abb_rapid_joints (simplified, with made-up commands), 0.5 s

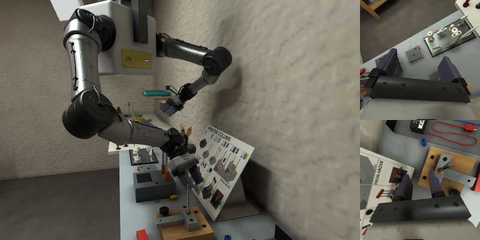R joints 38 32 -94 101 -4 -77 -68, 425 -144 149, 63 -14 -76, -31 -95 -8, 39. L joints 78 -14 144 141 -90 -59 65, 57 277 322, -65 -40 -64, -20 91 -37, 94. Torso joints 699. Camera 725 -807 505, -46 87 -18, 88 47 0
T_ROB_R: MoveAbsJ [37.8,32.4,-94.1,100.6,-3.5,-76.8,-68.2], v10, fine, tool0;
T_ROB_R: g_MoveTo 39.2;
T_ROB_L: MoveAbsJ [78.5,-14.2,144.4,140.7,-90.2,-59.4,65.2], v10, fine, tool0;
T_ROB_L: g_MoveTo 94.0;
Set_torso [699.4];

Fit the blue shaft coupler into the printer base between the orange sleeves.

T_ROB_R: MoveAbsJ [39.8,18.5,-81.8,68.5,12.2,-77.9,-65.0], v300, fine, tool0;
